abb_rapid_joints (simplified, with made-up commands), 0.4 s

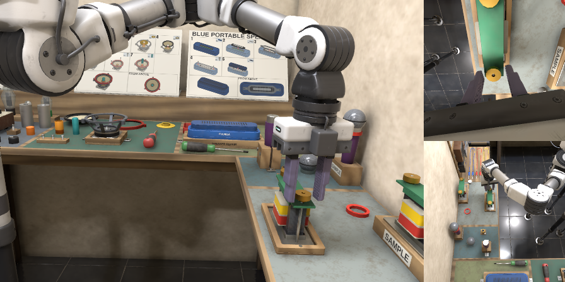R joints -40 110 97 121 76 74 -161, 629 -144 100, 0 -1 -100, 99 -12 0, 40. Torso joints 634. Base. Camera 316 -563 329, 32 90 -29, 94 -32 5
MoveAbsJ [-39.9,110.3,97.1,121.1,75.7,73.6,-161.0], v10, fine, tool0;
g_MoveTo 40.2;
Set_torso [633.8];
Set_base [0.0,0.0,0.0];

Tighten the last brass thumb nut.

MoveAbsJ [-40.0,111.0,97.4,121.3,75.3,72.9,-166.9], v10, fine, tool0;
Set_base [0.1,0.0,0.0];
